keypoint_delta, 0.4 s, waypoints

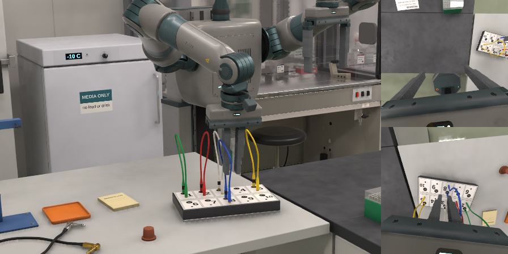R 92 461 1524, -3 99 13, -98 -1 -22, 17. L 379 247 1796, 0 100 0, -83 0 -56, 128. Camera 575, -1 22 97, 100 2 0

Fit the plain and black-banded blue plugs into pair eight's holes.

R532460499521500505478499495 L500500500500500500500500500
